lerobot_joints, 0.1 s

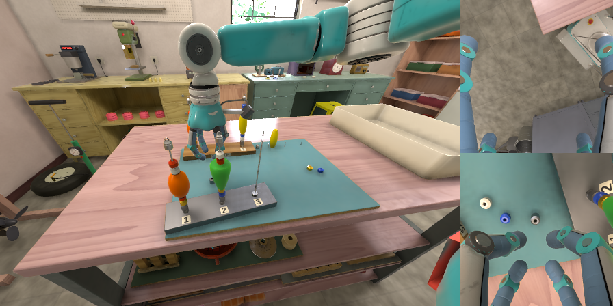R joints 62 42 -68 97 74 -86 -33, 449 -171 124, -1 0 -100, -13 99 0, 30, tips 0 -22 123, 22 0 123, 0 21 123, -22 0 123. L joints 88 60 -59 91 -79 107 -37, 476 258 403, 0 0 -100, 0 -100 0, 126, tips 0 73 123, 73 0 123, 0 -73 123, -73 0 123. Torso joints 588. Base. Head -32 34. Camera 152 -46 340, 70 -43 -57, -52 -85 0
{"right_j1.pos": 62.4, "right_j2.pos": 42.1, "right_j3.pos": -67.9, "right_j4.pos": 96.8, "right_j5.pos": 73.5, "right_j6.pos": -86.3, "right_j7.pos": -32.6, "right_grip.pos": 24, "right_thumb_x.pos": 0.0, "right_thumb_y.pos": -21.7, "right_thumb_z.pos": 123.0, "right_index_x.pos": 21.6, "right_index_y.pos": 0.0, "right_index_z.pos": 123.1, "right_middle_x.pos": 0.0, "right_middle_y.pos": 21.5, "right_middle_z.pos": 123.2, "right_ring_x.pos": -21.8, "right_ring_y.pos": 0.0, "right_ring_z.pos": 123.4, "left_j1.pos": 88.5, "left_j2.pos": 60.0, "left_j3.pos": -58.9, "left_j4.pos": 91.4, "left_j5.pos": -78.6, "left_j6.pos": 106.8, "left_j7.pos": -37.0, "left_grip.pos": 100, "left_thumb_x.pos": 0.0, "left_thumb_y.pos": 72.7, "left_thumb_z.pos": 123.1, "left_index_x.pos": 72.8, "left_index_y.pos": 0.0, "left_index_z.pos": 123.1, "left_middle_x.pos": 0.0, "left_middle_y.pos": -72.8, "left_middle_z.pos": 123.1, "left_ring_x.pos": -72.8, "left_ring_y.pos": 0.0, "left_ring_z.pos": 123.1, "t1.pos": 588.0, "forward.pos": 0.0, "left.pos": 0.0, "turn_left.pos": 0.0, "pan.pos": -31.5, "tilt.pos": 34.5}

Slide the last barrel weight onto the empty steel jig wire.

{"right_j1.pos": 58.9, "right_j2.pos": 39.3, "right_j3.pos": -70.0, "right_j4.pos": 92.4, "right_j5.pos": 69.0, "right_j6.pos": -82.4, "right_j7.pos": -30.6, "right_grip.pos": 24, "right_thumb_x.pos": 0.0, "right_thumb_y.pos": -21.4, "right_thumb_z.pos": 123.0, "right_index_x.pos": 21.1, "right_index_y.pos": 0.0, "right_index_z.pos": 123.1, "right_middle_x.pos": 0.0, "right_middle_y.pos": 21.6, "right_middle_z.pos": 123.2, "right_ring_x.pos": -21.9, "right_ring_y.pos": 0.0, "right_ring_z.pos": 123.4, "left_j1.pos": 88.5, "left_j2.pos": 60.0, "left_j3.pos": -58.9, "left_j4.pos": 91.4, "left_j5.pos": -78.6, "left_j6.pos": 106.8, "left_j7.pos": -36.9, "left_grip.pos": 100, "left_thumb_x.pos": 0.0, "left_thumb_y.pos": 72.7, "left_thumb_z.pos": 123.1, "left_index_x.pos": 72.8, "left_index_y.pos": 0.0, "left_index_z.pos": 123.1, "left_middle_x.pos": 0.0, "left_middle_y.pos": -72.8, "left_middle_z.pos": 123.1, "left_ring_x.pos": -72.8, "left_ring_y.pos": 0.0, "left_ring_z.pos": 123.1, "t1.pos": 588.0, "forward.pos": 0.0, "left.pos": 0.0, "turn_left.pos": 0.0, "pan.pos": -31.5, "tilt.pos": 34.4}
